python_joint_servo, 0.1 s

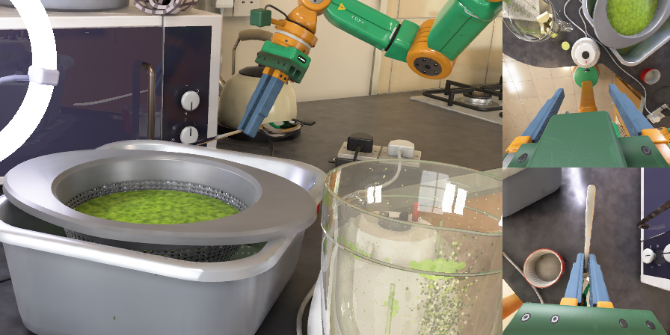R joints -33 40 69 98 -112 90 -39, 235 -484 109, 49 0 -87, 0 -100 0, 8. L joints 145 -15 -121 37 -24 110 -132, 330 -26 401, 0 0 -100, 0 -100 0, 80. Torso joints 933. Camera 874 437 399, -55 -78 -30, -83 56 6
right.servo_j([-0.572, 0.692, 1.196, 1.703, -1.948, 1.573, -0.682])
right.gripper.move(0.008)
left.servo_j([2.522, -0.256, -2.114, 0.649, -0.427, 1.914, -2.297])
left.gripper.move(0.080)
torso.move(0.933)

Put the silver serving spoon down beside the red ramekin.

right.servo_j([-0.578, 0.695, 1.230, 1.774, -1.925, 1.609, -0.626])
right.gripper.move(0.005)
left.servo_j([2.524, -0.253, -2.114, 0.652, -0.426, 1.914, -2.298])
